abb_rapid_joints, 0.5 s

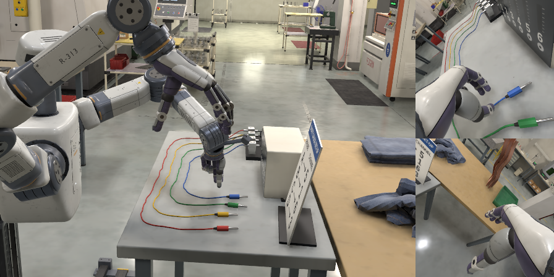R joints 12 124 22 79 121 -90 3, 402 -489 1312, 0 0 -100, 100 0 0, 96, tips 15 -12 123, 21 106 124, 4 106 125, -13 107 122, -28 104 102. L joints 110 28 -117 97 84 -101 151, 559 210 914, 8 0 -100, -7 -100 0, 25, tips 15 -27 125, 24 -67 125, 6 -67 125, -10 -41 66, -22 -39 59. Torso joints 611. Base. Camera 327 -1346 1562, 12 95 -30, 99 -11 3
T_ROB_R: MoveAbsJ [12.2,123.9,22.3,79.1,121.1,-89.7,3.0], vmax, fine, tool0;
T_ROB_R: g_MoveTo 96.0;
T_ROB_R: Set_thumb [14.9,-12.0,123.1];
T_ROB_R: Set_index [21.1,105.7,124.2];
T_ROB_R: Set_middle [3.9,106.3,125.3];
T_ROB_R: Set_ring [-12.5,106.7,121.6];
T_ROB_R: Set_little [-28.1,104.4,102.2];
T_ROB_L: MoveAbsJ [109.5,28.0,-117.1,97.1,83.7,-101.4,151.2], vmax, fine, tool0;
T_ROB_L: g_MoveTo 25.2;
T_ROB_L: Set_thumb [15.2,-26.6,124.5];
T_ROB_L: Set_index [23.9,-66.8,125.3];
T_ROB_L: Set_middle [6.0,-66.9,125.4];
T_ROB_L: Set_ring [-9.7,-40.5,65.9];
T_ROB_L: Set_little [-21.6,-39.4,59.2];
Set_torso [610.9];
Set_base [0.0,0.0,0.0];

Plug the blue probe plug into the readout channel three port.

T_ROB_R: MoveAbsJ [12.4,123.9,22.3,79.2,121.1,-89.8,3.1], vmax, fine, tool0;
T_ROB_L: MoveAbsJ [103.4,23.1,-117.5,83.6,80.9,-97.8,145.9], vmax, fine, tool0;
T_ROB_L: g_MoveTo 24.8;
T_ROB_L: Set_thumb [15.2,-26.8,124.5];
T_ROB_L: Set_index [23.8,-66.4,125.8];
T_ROB_L: Set_middle [6.0,-66.9,125.5];
T_ROB_L: Set_ring [-9.7,-40.6,65.9];
T_ROB_L: Set_little [-21.5,-39.4,59.1];
Set_base [-0.1,-0.1,0.0];
